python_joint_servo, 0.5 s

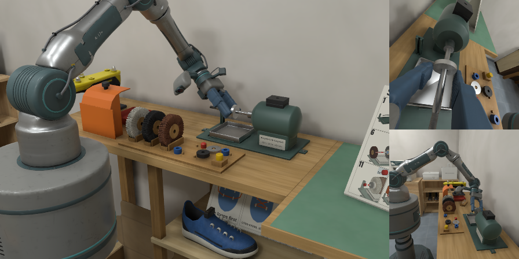R joints -6 53 86 -54 72 -60, 621 -134 86, -14 -78 -61, -97 -2 24, 45. Torso joints 161. Base. Camera -480 -954 569, 70 62 -37, 65 -76 -3
arm.servo_j([-0.096, 0.919, 1.501, -0.943, 1.248, -1.040])
arm.gripper.move(0.045)
torso.move(0.161)
base.move(0.000, 0.000, 0.000)

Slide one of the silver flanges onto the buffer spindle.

arm.servo_j([-0.018, 0.927, 1.484, -0.985, 1.215, -1.076])
arm.gripper.move(0.036)
